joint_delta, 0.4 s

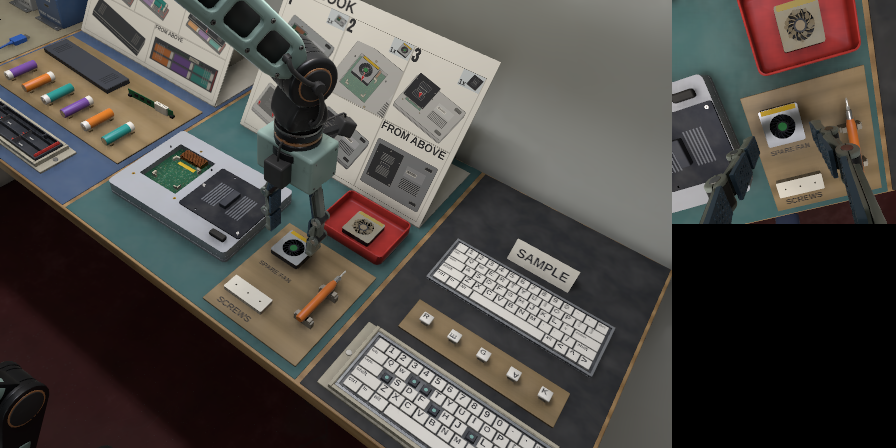R joints 29 43 4 95 -5 42 -22, 507 -230 70, 0 0 -100, 0 -100 0, 66. Torso joints 370. Base. Camera 21 -596 739, 59 35 -73, 59 -80 9

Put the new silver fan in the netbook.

R500507500498500500499500 B500500500
